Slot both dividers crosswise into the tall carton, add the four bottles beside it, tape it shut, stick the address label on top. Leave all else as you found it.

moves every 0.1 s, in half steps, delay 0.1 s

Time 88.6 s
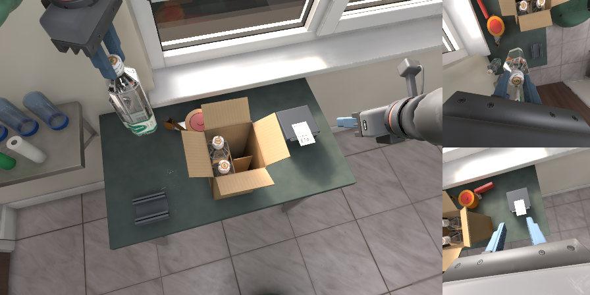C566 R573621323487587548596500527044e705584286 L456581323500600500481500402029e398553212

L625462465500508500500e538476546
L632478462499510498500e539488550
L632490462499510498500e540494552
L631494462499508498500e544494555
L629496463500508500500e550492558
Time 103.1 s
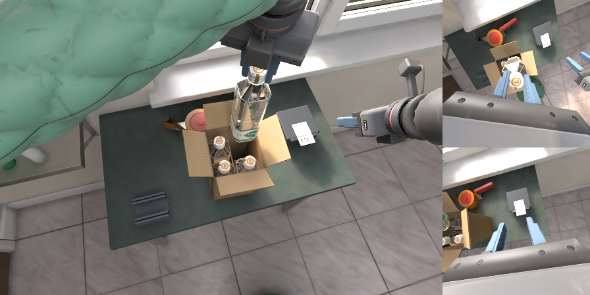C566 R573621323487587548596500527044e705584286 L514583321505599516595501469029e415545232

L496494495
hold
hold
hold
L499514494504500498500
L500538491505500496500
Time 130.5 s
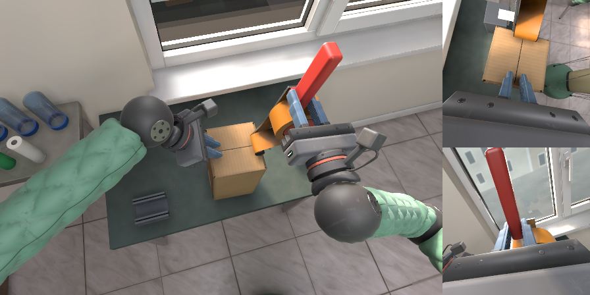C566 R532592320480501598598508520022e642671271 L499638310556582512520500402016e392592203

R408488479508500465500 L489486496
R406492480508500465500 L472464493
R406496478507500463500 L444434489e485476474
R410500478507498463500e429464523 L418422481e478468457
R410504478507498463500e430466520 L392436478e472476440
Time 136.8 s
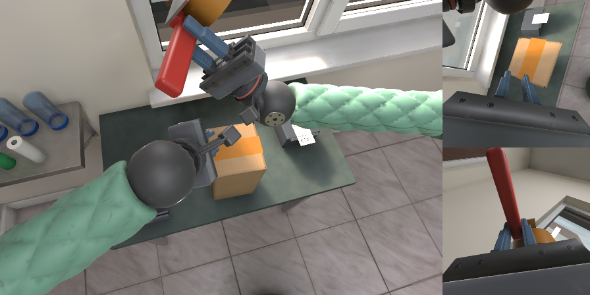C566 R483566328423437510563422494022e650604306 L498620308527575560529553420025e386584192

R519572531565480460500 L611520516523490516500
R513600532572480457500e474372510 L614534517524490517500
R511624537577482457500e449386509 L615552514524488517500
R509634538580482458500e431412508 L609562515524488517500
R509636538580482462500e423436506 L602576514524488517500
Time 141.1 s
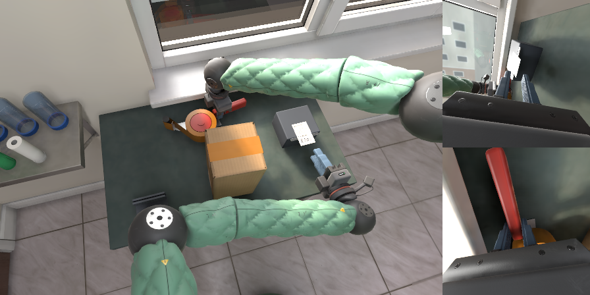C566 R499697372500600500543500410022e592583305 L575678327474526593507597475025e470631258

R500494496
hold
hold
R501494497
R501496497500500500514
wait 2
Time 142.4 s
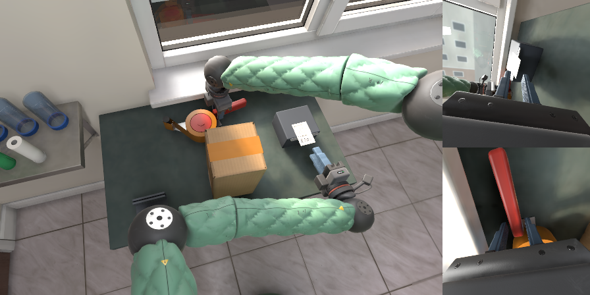C566 R498693372499600500543500410036e593581306 L574678329474526593507597475025e470631258

R525400482500502504500 L489508543e504496503
R543396469498506510500 L491506533e504496503
R560400458497508512500 L496502520e503500501
R572400451496508515500 L496502511e502504499
R576404446494508516500
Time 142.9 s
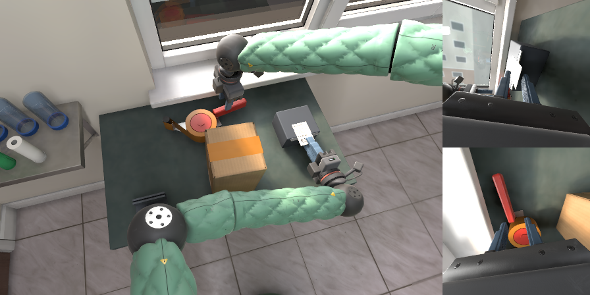C566 R506671367493600499540502408036e610562308 L572681339474526593507597475025e470631259

R578404445494508516500e619448494 L498496501
R578402445494508516500e616448487
R575402444494508516500e613456482
R575404444493508514500
R578404445493508514500
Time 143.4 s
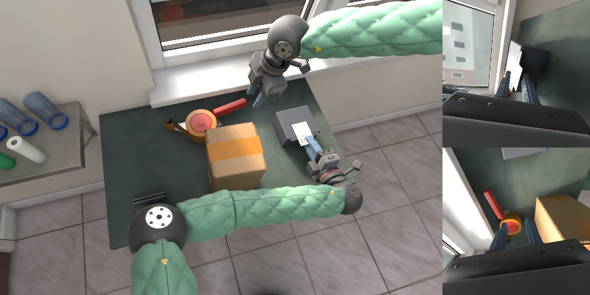C566 R525647354479598497533504406036e643544305 L572681340474526593507597475025e469630259

R578404445492508515500
R578402445492508517500
R575404444492508515500e606486458
R575402444493508514500
R574404445493508514500
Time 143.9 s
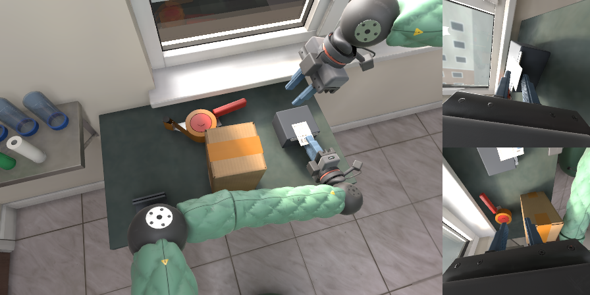C566 R545623340465594494526503403036e676535295 L572681340474526593507597475025e469630259

R574406447492508515500
R563420455493506512500e583512456
R548438466494504510500e557508466
R525464477
L496498497
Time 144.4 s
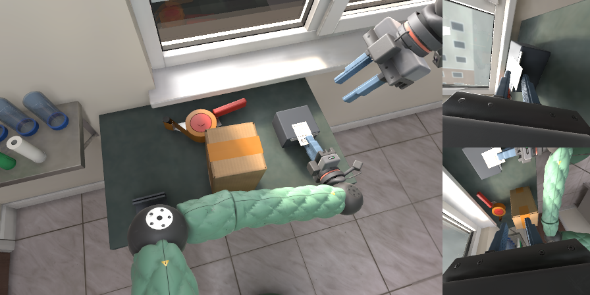C566 R562602329454588491520501402036e701534281 L572681340474526593507597475025e469630258

R498496496500500500500
hold
R501498497500500500464 L501496497500500500476
R500496496
R498496496
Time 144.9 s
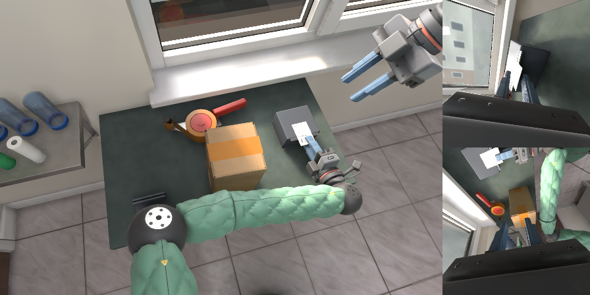C566 R564600328453588491519500402036e703534280 L572681340474526593507597475024e469631258

hold
hold
L499492494
L500480491
L502464486
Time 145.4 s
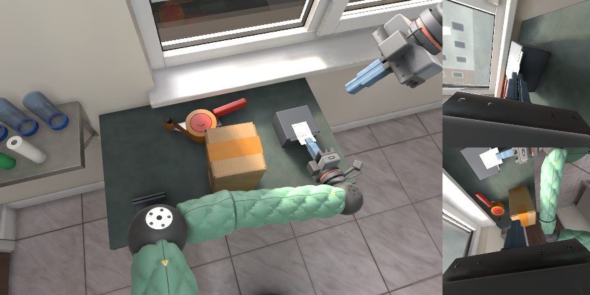C566 R563600328453588491520500402000e702534280 L572681339474526593507597475000e469630258

L503456483
L502450477e499482507
L502442471e494476507
L488432470487510500500e461458501
L467422473470526501500e413432490
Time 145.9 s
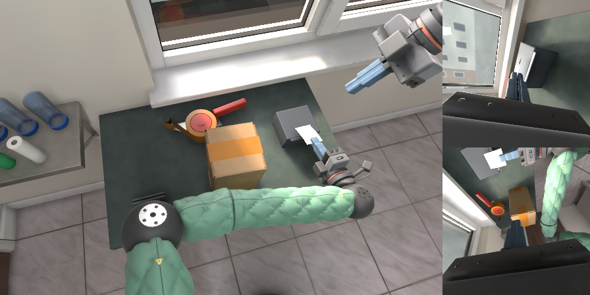C566 R563600328453588491520500402000e702534280 L573670335474526593507597475000e467626260

L446408479459542497500e373406474
L439406478455550495500e359392459
L436400477460556490500e352390440
L440400475467560482500e358394424
R490504494 L438406476477562475500
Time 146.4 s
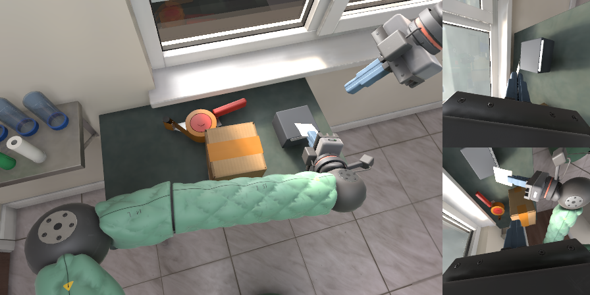C566 R563600328453588491520500402000e702534280 L561649329506555583495584446000e437602252

R475512490 L433412474485564469500
R453524485 L421422473500560467500
R432532479 L415434474514554465500e391472377
R426536475 L419452474523546469500e417474395
R447528481 L439468483518532482500e452458436
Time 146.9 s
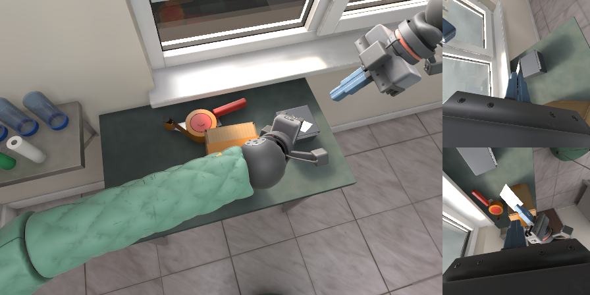C566 R555605326453588491520500402000e696533284 L544629323558552563485582446000e404585224

R470514488 L464484489509520496500e483436479
R483508492e478506515 L480494490504516503500e499422498
R485510492e470508516 L483498488503516505500e504418503
R480508492 L481496489503514507500e506424504
R476506491 L476494491505512506500e501454497
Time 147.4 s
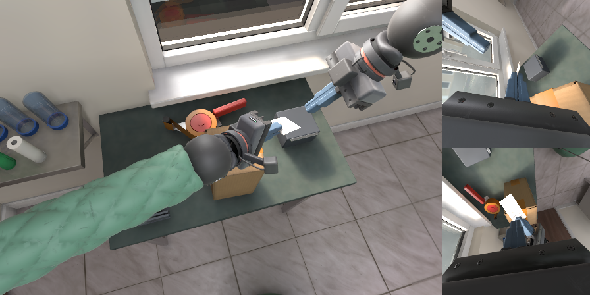C566 R545611323454588491520500402000e688533288 L533625319573543553480588457000e397572213

R478510491 L472496491505512506500e492510488
R478510491 L473496490505512506500e484562481
R475510490 L476498487503514505500e480588476
R468514489 L468498484504520505500e482608471
R462518485 L456498481506526504500e478614459
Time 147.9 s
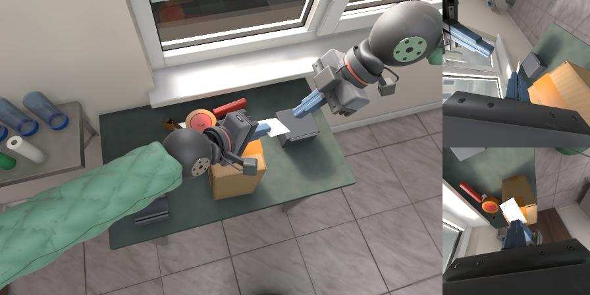C566 R539613321454588491520500402000e682532291 L526624318576545547470588463000e394571208

R457524483 L446500479509530505500e484602461
R453520485 L446494479509532505500e490576469
R441530479 L439500478512536503500e496574473
R424540474 L433508474517542499500e499574474
R424542474 L440520480516536497500e501570479
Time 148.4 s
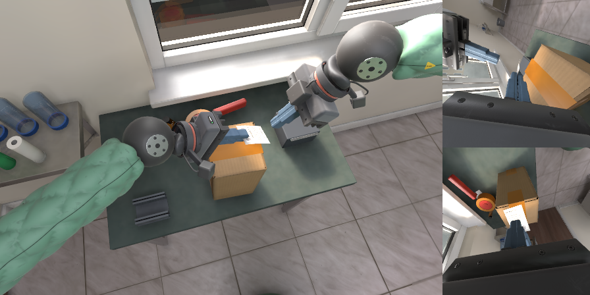C566 R527620317454588491520500402000e671532295 L512624313584546529459589479000e389592197

R440532482 L465530488e506564490
R470516488 L491526495e509548500
R492502493 Le511530508
hold
L505498497500500500500
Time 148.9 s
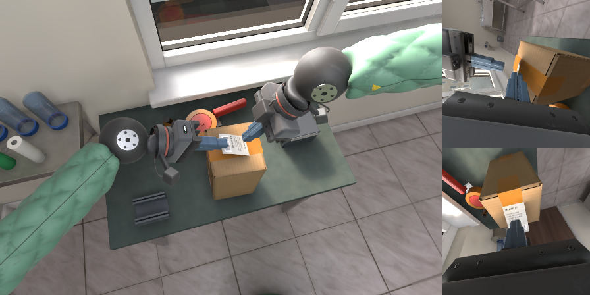C566 R514627313454588491519500402000e657532299 L503630311589542518458591492000e389604192

hold
hold
hold
hold
R504498500 L506496499
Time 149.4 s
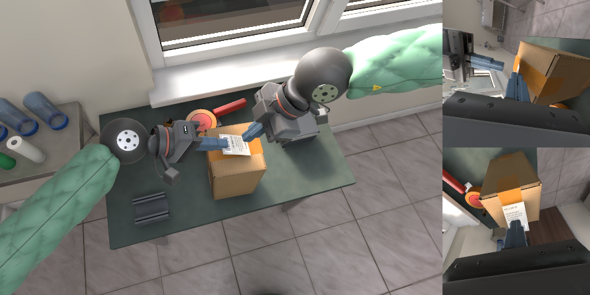C566 R514627313454588491520500402000e657532300 L503630311589542518459591492000e389604192

hold
L504496500
hold
R501498497
R501502497 L501500497
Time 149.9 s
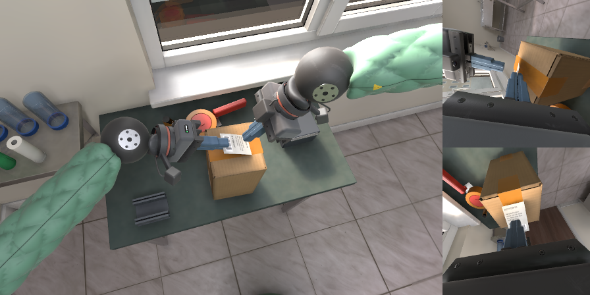C566 R514627314454588491520500402000e657532300 L504630311589542518459591492000e389604193

R503514496 L504510498
R504526498 L504522498
R504538498 L504528498e507514510
R502542499 L502528499
R502532499 L502514499
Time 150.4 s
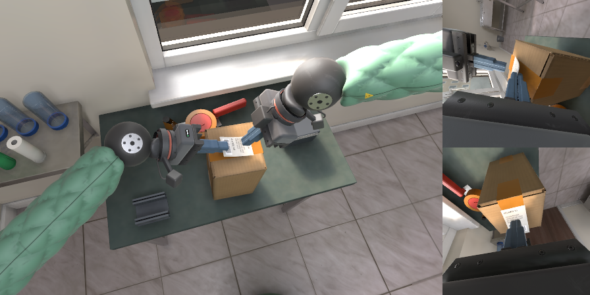C566 R514634313454588491520500402000e656535301 L503635311589542518459591492000e389606192

R504522498
R504514498
R503510496
hold
hold
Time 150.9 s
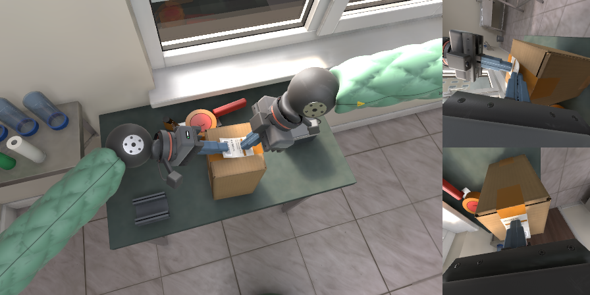C566 R515639313453588491520500402000e655538302 L503636311589542518459591492000e390606192

R502506499 L502500499500500500510
L502498499500500500509
hold
L489498496
L480496494e505522496
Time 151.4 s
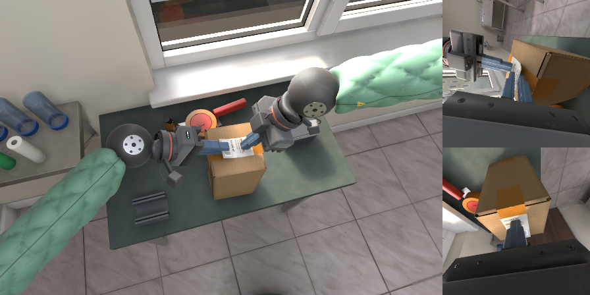C566 R514639313453588491520500402000e655538302 L504636311589542518459591492008e390607193

R501508497 L472496493e503528488
L468492493e501520488
L454482491e494502483
L441474488
R496506497 L440474486e492506475
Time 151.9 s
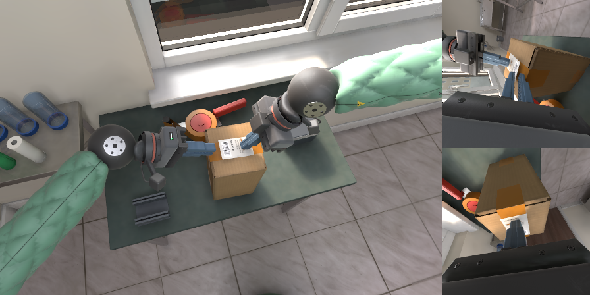C566 R514639313453588491520500402000e655538302 L494634309589542518459591491009e388609187

R491506495 L452478487e498518481
R481506493 L472486491e502516495
R474506492 Le504512505
R467506491
R469506490e454510511
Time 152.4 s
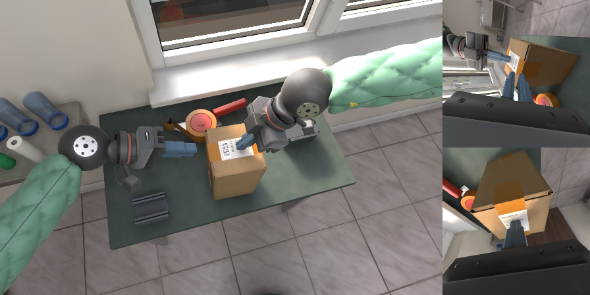C566 R511639313454588491519500402000e652538302 L485631307589542518459591491009e386610181

R469504490
R468502489
R469498490
R470494492
R472496491
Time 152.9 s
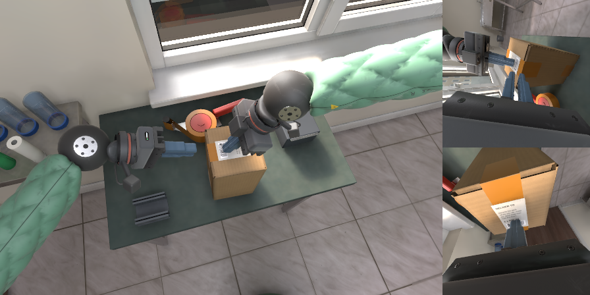C566 R503639311454588491520500402000e643536303 L485631307589542518459591491009e386610181

R474498492
R484502494
R494506496
R499506498
R501506497
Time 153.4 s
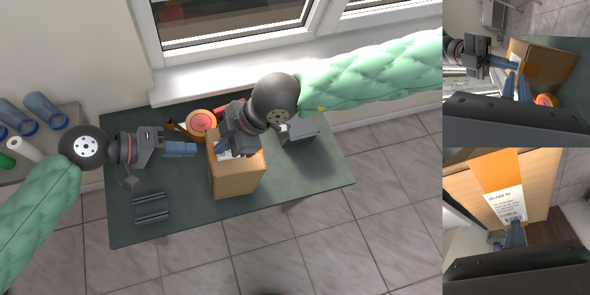C566 R498639310454588491520500402000e638536304 L485631307589542518459591492009e386610181

R506506499
R513506500
R523506502
R535506503
R540506505
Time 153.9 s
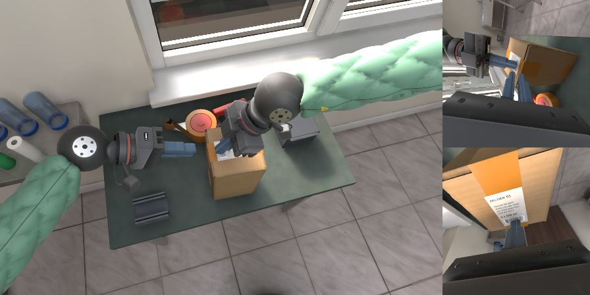C566 R500639310453588491520500402000e640537304 L485631307589542518459591491009e386610181

R538506506
R526506503
hold
hold
hold
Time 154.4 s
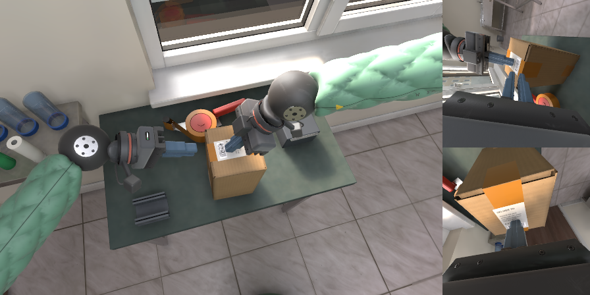C566 R505639311453588491520500402000e646538303 L485631307589542518459591491009e386610181

R506484499501500497540e492500502 L494488496501500502540
R513460500499500498540e505488496 L482478495501500502540
R538438506500500500540e535486490 L464460490500500500540
R571438510500500500540 L454452487500500500540
R603454517500500500536 L459454488500500500534
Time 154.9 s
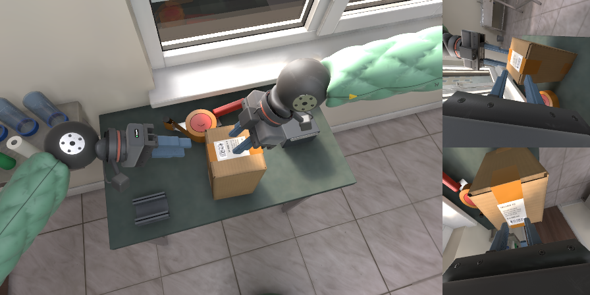C566 R510631313453588491519500402045e650534302 L480626306589542518459591491046e385608179

R626474522e611518476 L474468492
R634488525500500500500 L489486496
R632490526
R606490518
R570492511e551514480
